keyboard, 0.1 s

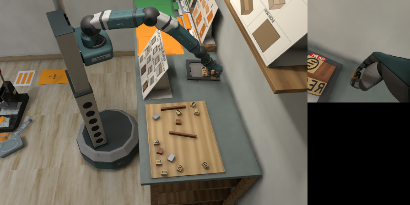R 397 1076 1109, 4 99 13, 96 0 -28, 15, tips 15 25 124, 15 66 126, 7 44 67. Base. Camera 1172, 0 77 63, 100 0 0

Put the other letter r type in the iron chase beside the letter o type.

> a8 f4 w23 q2 x14 thumb 0 3 0 index 0 -2 -1 middle 0 1 -1
